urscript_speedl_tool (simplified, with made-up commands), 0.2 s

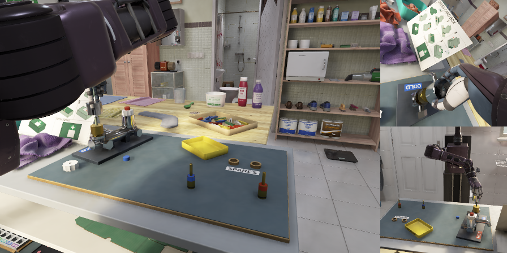R -321 161 768, 0 100 0, -25 0 97, 43, tips 13 11 105, 20 66 105, 5 67 105, -9 35 47, -18 35 43. Base. Camera 1155, 0 30 95, 100 1 0

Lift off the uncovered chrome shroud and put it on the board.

speedl(in_tool([-0.026, -0.155, 0.041, 0.00, 0.00, 0.00]), a=5)
rq_move(165)
set_thumb([0.000, 0.000, 0.000])
set_index([0.000, 0.000, 0.000])
set_middle([0.000, 0.000, 0.000])
set_ring([0.000, 0.000, 0.000])
set_little([0.000, 0.000, 0.000])
set_base([0.000, 0.000, 0.00])
